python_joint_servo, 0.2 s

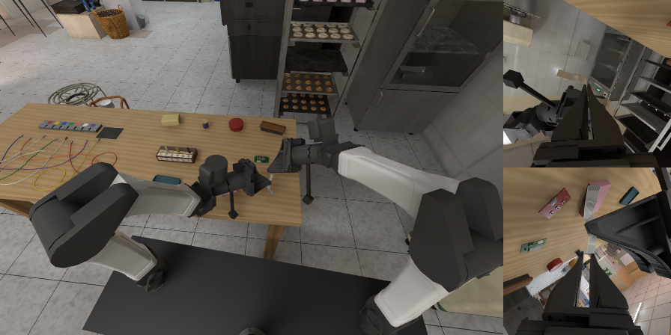R joints 27 16 103 14 52 22, 408 10 133, 23 81 -54, -47 57 67, 10. L joints 31 1 148 -48 66 19, 371 16 111, 56 -81 -18, 71 58 -40, 2. Camera 27 12 648, 59 10 -80, 16 -99 0
right.servo_j([0.470, 0.273, 1.805, 0.244, 0.901, 0.389])
right.gripper.move(0.010)
left.servo_j([0.544, 0.017, 2.587, -0.840, 1.153, 0.336])
left.gripper.move(0.002)

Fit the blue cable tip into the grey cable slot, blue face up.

right.servo_j([0.470, 0.273, 1.806, 0.244, 0.901, 0.389])
right.gripper.move(0.009)
left.gripper.move(0.001)
